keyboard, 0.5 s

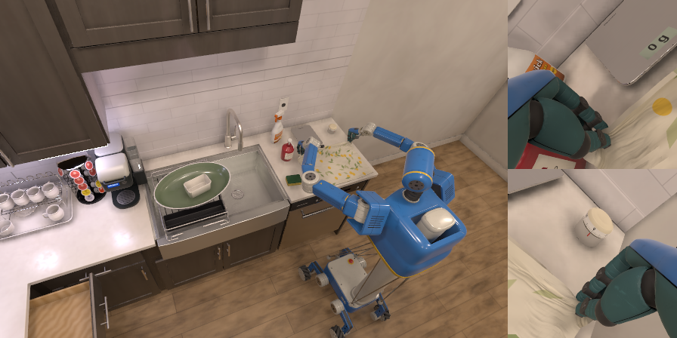R 801 1508 1580, 0 100 0, -37 0 93, 0, tips 15 39 125, 22 51 126, 4 49 126. L 428 1508 1431, 0 100 0, 37 0 -93, 0, tips 17 -38 125, 22 -52 126, 4 -48 126. Base. Camera 2475, 5 77 64, 100 -7 0

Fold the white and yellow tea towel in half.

R> d9 r18 s21 j1 L> d8 r17 s21 i1 l1
